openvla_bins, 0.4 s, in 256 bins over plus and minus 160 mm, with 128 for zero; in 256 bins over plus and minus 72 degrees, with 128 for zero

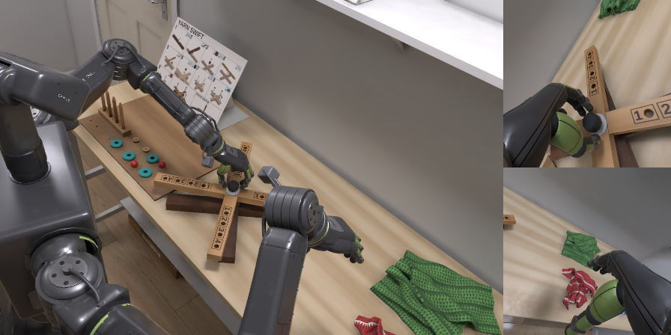R 126 169 808, -9 73 67, 89 -24 39, 96, tips 15 -12 123, 21 106 124, 4 106 125, -13 107 122, -28 104 102. L -54 49 1289, -10 72 68, -99 1 -16, 39, tips 15 -20 124, 24 -74 125, 6 -74 125, -10 -40 66, -21 -40 59. Base. Camera 1023, 9 -73 -67

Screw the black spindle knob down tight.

128 128 128 128 128 128 255 128 128 128 128 128 128 128 128 128 128 128 128 128 128 128 128 129 127 135 72 76 103 128 128 128 128 128 128 128 128 128 128 128 128 128 128 128 128 128 128
